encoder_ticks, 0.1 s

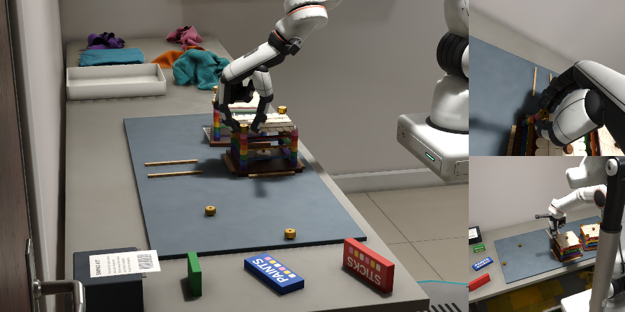R joints -8 7 120 -49 30 53, 619 34 138, -1 -1 -100, 94 -33 -1, 25, tips 21 43 176, 34 89 178, 9 90 177, -14 57 94, -30 55 85. Torso joints 482. Base. Camera 981 1705 711, -18 -92 -36, -98 20 0
1956,2130,3414,1491,2385,2655,25,21,43,176,34,89,178,9,90,177,-14,57,94,-30,55,85,482,0,0,2048

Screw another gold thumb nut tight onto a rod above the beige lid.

1995,2119,3427,1675,2293,2413,26,20,42,176,34,90,178,9,90,177,-14,57,94,-30,56,84,482,0,0,2048
